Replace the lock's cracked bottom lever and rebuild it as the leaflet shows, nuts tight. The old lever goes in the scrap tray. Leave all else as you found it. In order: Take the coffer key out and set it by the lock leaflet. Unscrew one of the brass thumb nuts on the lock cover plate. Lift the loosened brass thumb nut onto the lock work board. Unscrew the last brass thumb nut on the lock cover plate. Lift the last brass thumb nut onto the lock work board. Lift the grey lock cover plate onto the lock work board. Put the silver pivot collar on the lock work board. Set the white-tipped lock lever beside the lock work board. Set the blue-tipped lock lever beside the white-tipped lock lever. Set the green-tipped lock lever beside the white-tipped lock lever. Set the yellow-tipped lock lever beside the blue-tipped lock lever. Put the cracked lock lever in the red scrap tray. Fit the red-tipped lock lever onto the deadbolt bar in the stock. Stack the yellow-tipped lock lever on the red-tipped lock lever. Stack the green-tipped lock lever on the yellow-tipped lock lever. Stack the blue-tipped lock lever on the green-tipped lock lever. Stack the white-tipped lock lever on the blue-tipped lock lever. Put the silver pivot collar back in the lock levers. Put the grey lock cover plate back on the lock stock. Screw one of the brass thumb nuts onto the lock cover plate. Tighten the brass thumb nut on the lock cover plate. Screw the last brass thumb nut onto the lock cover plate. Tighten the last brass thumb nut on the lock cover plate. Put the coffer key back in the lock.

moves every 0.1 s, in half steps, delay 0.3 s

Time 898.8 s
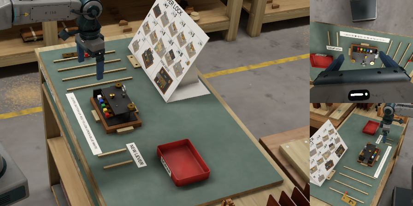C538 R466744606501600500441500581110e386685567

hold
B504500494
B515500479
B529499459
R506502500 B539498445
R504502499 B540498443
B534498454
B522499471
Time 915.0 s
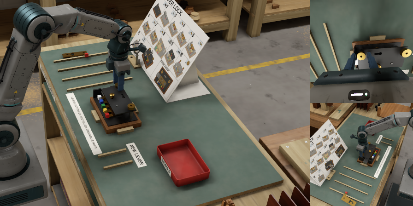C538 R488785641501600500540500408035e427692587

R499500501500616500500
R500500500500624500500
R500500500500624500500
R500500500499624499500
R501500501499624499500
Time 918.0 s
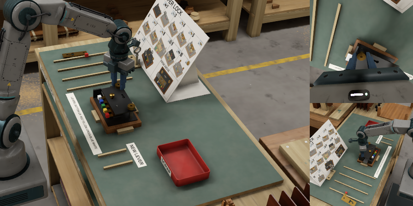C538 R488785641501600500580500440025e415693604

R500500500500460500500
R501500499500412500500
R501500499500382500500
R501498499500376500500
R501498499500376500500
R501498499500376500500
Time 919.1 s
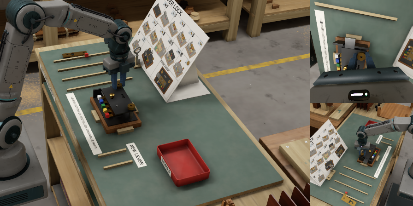C538 R488785641501600500573499569025e418692599

R501498501500374500500
R501498501500376500500e505500493
R501498501500376500500
R500498500500376500500
R499498501500376500500
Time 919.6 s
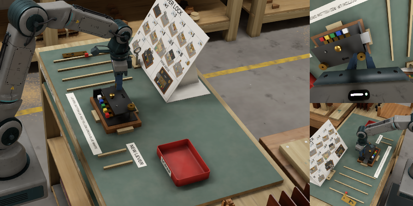C538 R488785641501600500471500596025e421692595

R499498501500376500500
R499498501500376500500
R500498500500374500500
R500498500500374500500
R499498499500376500500
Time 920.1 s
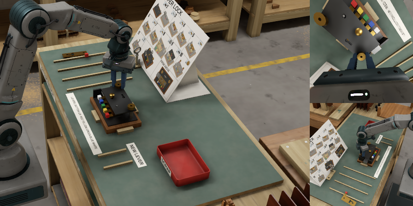C538 R488785641501600500401501517025e423692593

R499498499500376500500
R499498499500376500500
R499498499500376500500
R499496499500376500500
R499496499500378500500
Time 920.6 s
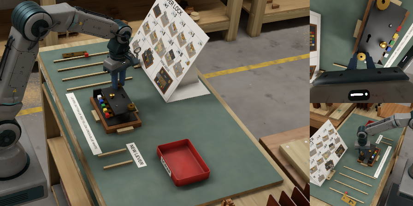C538 R488785641501600500441501419025e425692589

R500496500500414500500
R500496500500462500500
hold
hold
R500498500500500500511
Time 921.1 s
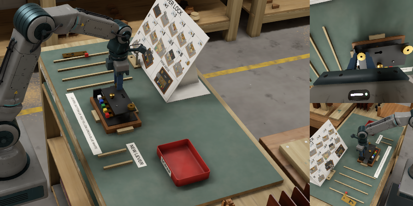C538 R488785641501600500537500407024e427692586

hold
hold
hold
R499500499500504500500
R499500499500540500500
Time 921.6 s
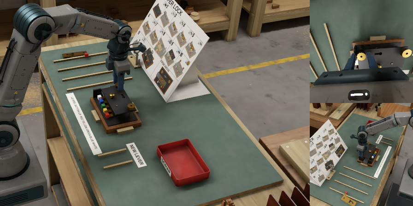C538 R488785641501600501540500409035e427692586

R500500500500586500500
R500500503500616500500
R501500501500624500500
R500500500500624500500e488498516
R500500500500624500500
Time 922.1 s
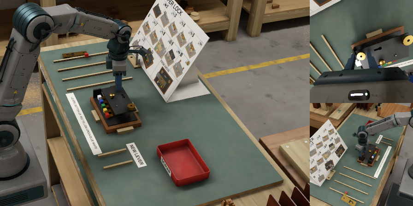C538 R488785641501600500502500400035e426692587

R499500501500624500500
R500500500500626500500
R503500500500626500500
R501500501500624500500
R500500500500624500500
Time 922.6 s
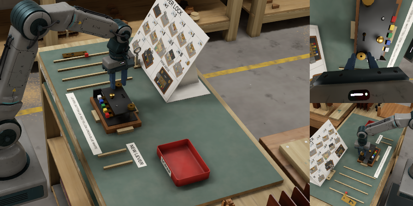C538 R488785641501600500411501454035e424691591

R500500500500624500500
R501500499500624500500
R501500499500624500500
R501500499500624500500
R501500499500624500500
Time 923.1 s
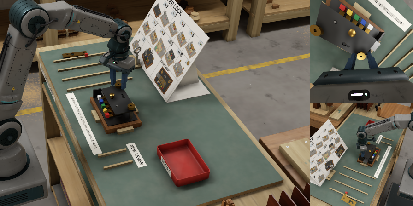C538 R488785641501600500419501559035e422692593

R500500500500624500500
R499500499500624500500
R499500499501624499500e485502516
R500500497501626499500
R500500500500624500500
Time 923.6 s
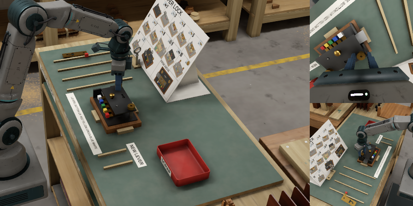C538 R488785641501600500516500599035e420692596

R500500497500624500500
R499500499500624500500
R499500499500624500500
R500500500500624500500
R500500500500622500500
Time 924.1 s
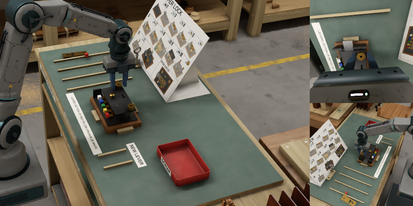C538 R488785641501600500598499519035e417692601

R499500501500586500500
R500500500500538500481
R500500500
hold
hold
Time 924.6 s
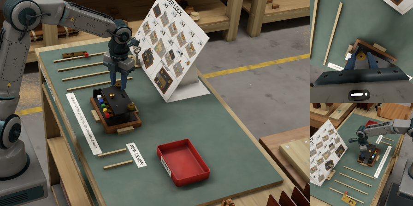C538 R488785641501600500581500441035e415693604

R500500500500496500500
R500500500500460500500
R501498499500412500500
R501498499500384500500
R501498499500376500500
R501498499500376500500
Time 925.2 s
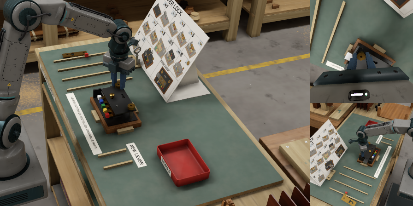C538 R488785641501600500590500456025e415693604

R500498500500376500500
R501498501500376500500
R501498501500374500500
R501498501500374500500
R501498501500376500500
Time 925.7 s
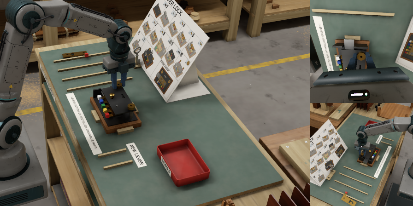C538 R488785641501600500580499560025e418692599

R501498501500376500500
R501498501500376500500
R500498500500376500500
R500498500500376500500
R499498501500374500500
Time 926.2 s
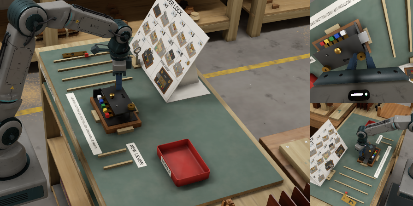C538 R488785641501600500482500598025e420692596

R499498501500374500500e504500496
R499498501500376500500
R499498501500376500500
R500498500500376500500
R499496499500376500500
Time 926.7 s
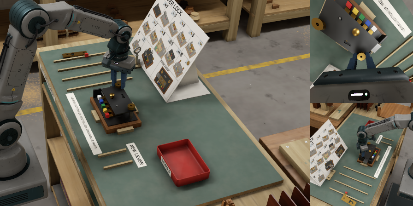C538 R488785641501600500404501527025e422692593

R499496499500376500500
R499496499500374500500
R499496499500374500500
R499496499500376500500
R499496499499376499500
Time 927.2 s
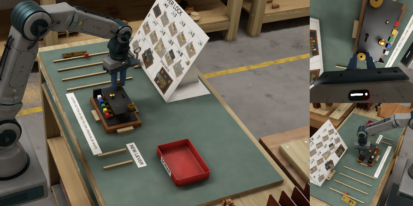C538 R488785641501600501432501426025e424691590

R499496499499378499500
R499496499500414500500
hold
R500496500499492501500
hold
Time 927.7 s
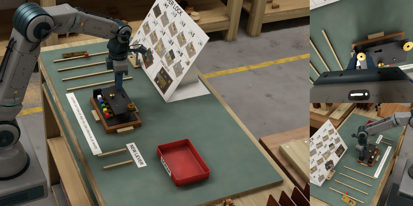C538 R488785641501600500533500406025e426692587

R500496500500500500500
hold
R500496500500500500510
hold
hold
hold
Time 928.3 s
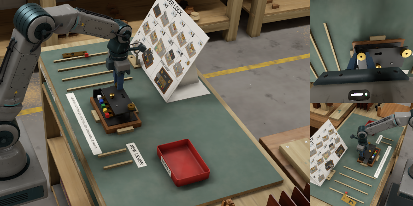C538 R488785641501600500541500409025e427692587

R499502499500504500500
R499502499500540500500
R500500500500588500500
R500500500500616500500
R499500501500624500500
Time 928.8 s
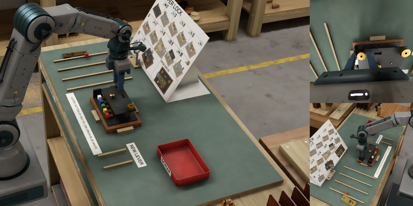C538 R488784641501600500540500408035e427692587

R499500501500624500500
R501500501500624500500
R501500501500624500500
R501500501500624500500
R500500500500624500500
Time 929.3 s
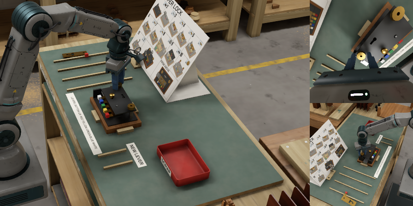C538 R487785641501600500449501414035e425691589

R501500499500624500500
R501500499500624500500e488500516
R501500501500626500500
R501500501500624500500
R501500499500624500500
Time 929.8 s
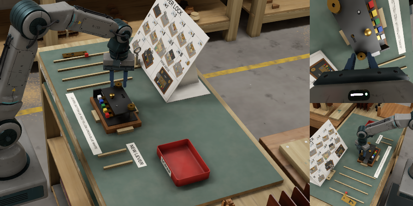C538 R488785641501600500400501507035e423691592

R500500497500624500500
R500500500500624500500
R500500500500624500500
R501500499500624500500
R499500499500624500500
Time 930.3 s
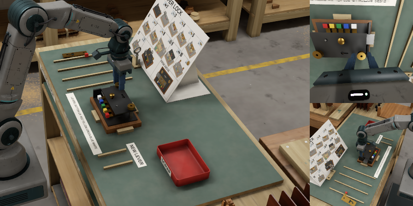C538 R488785641501600500461500592035e421692595

R499500499500624500500
R499500499500626500500
R499500499500626500500
R499500499500624500500
R500500500501624499500e485504519
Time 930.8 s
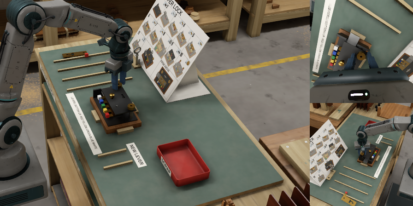C538 R488785641501600500565500576035e419692598

R500500500501624499500
R499500501500620500500
R499500499500584500500
R501500499500538500481
hold
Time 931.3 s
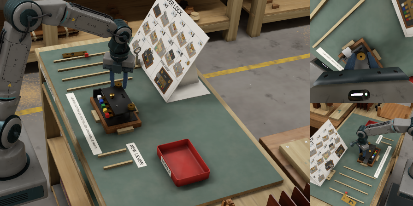C538 R488785641501600501597499475035e415693602

hold
hold
R500500500500496500500
R500500500500460500500
R501498499500414500500
R503498500500384500500
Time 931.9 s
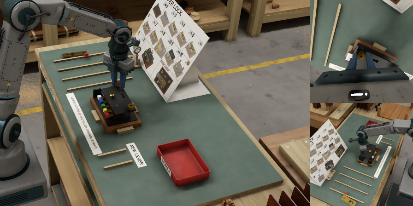C538 R488785641501600501581500441026e414693604

R503498500500376500500
R503498500500374500500
R501498501500376500500
R501498501500376500500
R501498501500376500500
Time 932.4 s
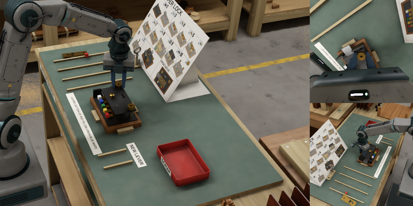C538 R488785641501600500600499510026e417692601

R501498501500374500500
R501498501500376500500
R501498501500376500500
R501498501500376500500
R499498501500374500500
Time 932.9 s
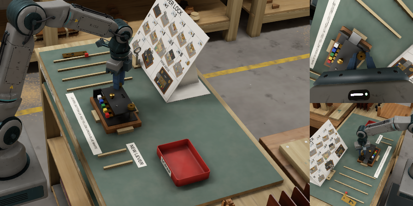C538 R488785641501600500525500597026e420692596

R499498501500374500500
R499498501500376500500
R499498501500376500500
R500498500500376500500
R500498500500376500500
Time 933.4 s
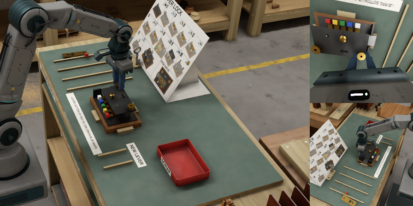C538 R488785641501600500432501573026e422692594

R499498499500376500500
R499498499500374500500e503498494
R499496499500374500500
R499496499500376500500
R499496499500376500500
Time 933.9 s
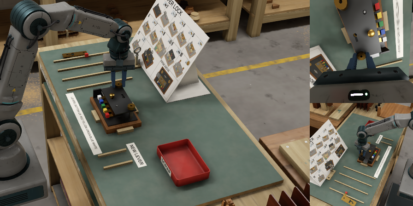C538 R488785641501600500404501473026e424691591

R499496499500376500500
R501496499500376500500
R501496499500378500500
R501496499500414500500
R501496499500462500500
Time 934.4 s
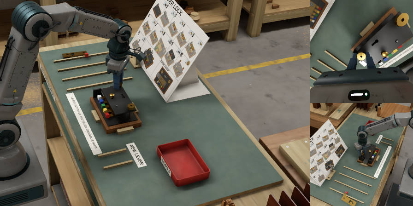C538 R488785641501600500482501402026e425691588

hold
hold
R500496500499500499510
R500496500499500499509
hold
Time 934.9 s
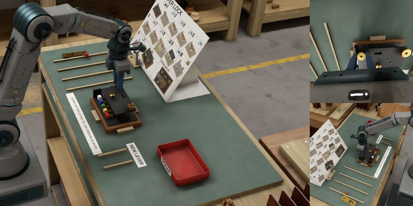C538 R488785641501600501541500409026e427691587

hold
R500502500500504500500
R500502500500540500500
R500500500501586501500
R499500501501614501500
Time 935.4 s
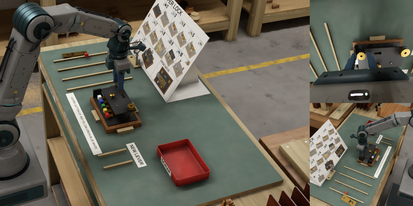C538 R488784641501600500541499409035e427691587

R500500500500622500500
R500500500500622500500
R500500500500622500500
R500500500500622500500
R501500501500624500500
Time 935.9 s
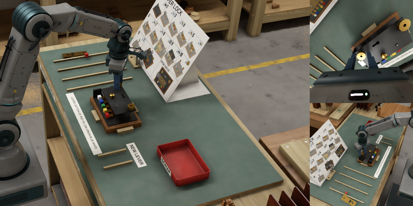C538 R488784641501600500471501404035e425691588

R501500501500624500500
R500500500500622500500
R500500500500622500500
R500500500500622500500
R503500500500622500500
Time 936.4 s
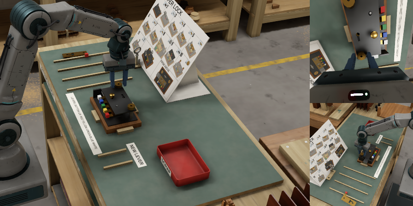C538 R488784641501600500402501482035e423691591

R501500499500622500500e489502518
R501500499500622500500
R500500500500622500500
R501500499500624500500
R500500497500624500500
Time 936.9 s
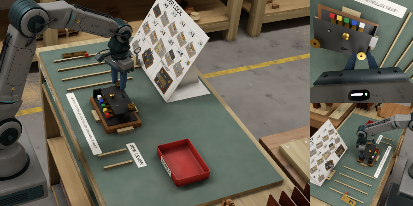C538 R488784641501600500438501579035e421691594

R499500499500622500500
R500500500500622500500
R500500500500622500500
R500500500501622499500
R499500499501622499500
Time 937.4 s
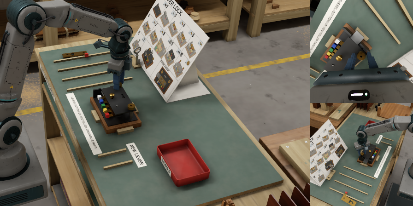C538 R488784641501600500542500591035e419692598

R499500499500620500500
R499500499500584500500
R500500500500536500481
hold
R500500500500500500500
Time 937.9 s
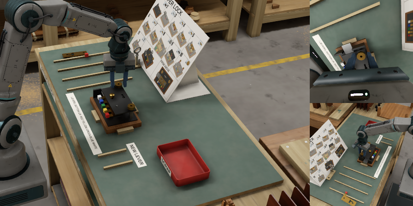C538 R488784641501600500600499497035e416692601

hold
R500500500500496500500
R500500500500460500500
R501498499500416500500
R501498499500386500500
R503498500500378500500
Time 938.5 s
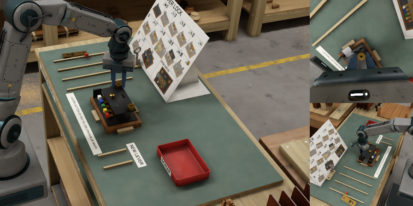C538 R488784641501600500600499490025e416692601

R501498501500378500500
R501498501500378500500
R501498501500378500500
R501498501500378500500
R501498501500378500500
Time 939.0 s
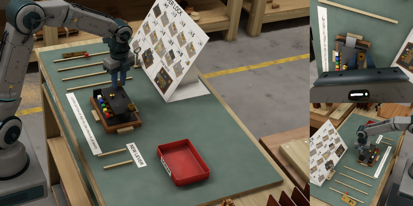C538 R488784641501600500568499574025e419692598

R501498501500378500500
R500498500500378500500e503500494
R500498500500378500500
R499498501500376500500
R499498501500376500500
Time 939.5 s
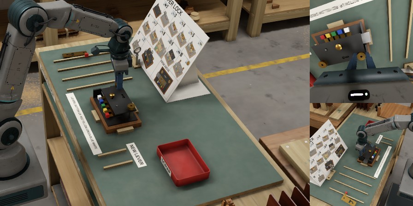C538 R488784641501600500466500594025e421692595

R500498500500378500500
R500498500500378500500
R500498500500378500500
R500498500500378500500
R499498499500378500500
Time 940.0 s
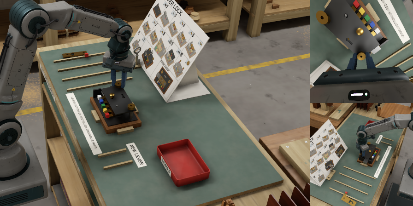C538 R488784641501600500401501514025e423691592

R499498499500378500500
R499498499500378500500
R500498500500380500500
R500496500500416500500
R500494500500464500500
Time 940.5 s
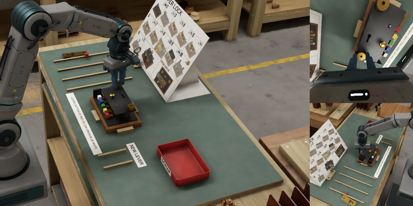C538 R488784641501600500442501419025e425691589

hold
hold
R501500499500500500500
hold
hold
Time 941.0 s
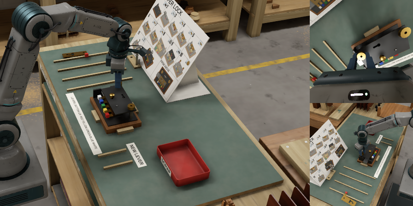C538 R488783641501600500497500400025e426691588

R499490501
R497476503500502500500
R495470512500516500500
R490474522500538500500
R487486533500556500500
R484494542500566500500
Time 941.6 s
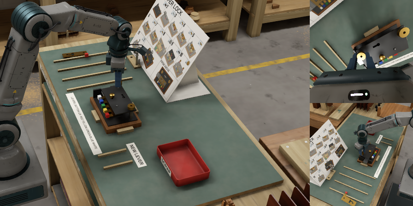C538 R488781641501600500497500400025e425691587

R482500546500576500500
R482504549500582500500
R482510546500586500500
R484518542500586500500
R487538533500564500500
